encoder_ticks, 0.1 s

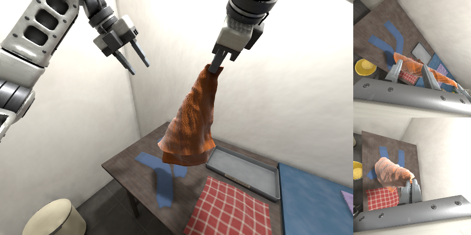R joints 117 20 -70 90 -96 92 -10, 483 -8 1357, 62 25 -74, 78 -22 58, 3. L joints 105 42 -54 74 -86 104 47, 525 232 1349, 41 -38 -83, 6 -90 44, 50. Torso joints 483. Base. Head 12 28. Camera 129 19 1384, 86 18 -47, 21 -98 0
3382,2277,1254,3074,950,3098,1935,3,3247,2524,1435,2892,1064,3232,2584,50,483,0,0,2048,2185,2368

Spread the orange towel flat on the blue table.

3383,2275,1254,3073,950,3099,1934,0,3216,2558,1449,2932,1081,3210,2632,50,483,0,0,2048,2185,2368
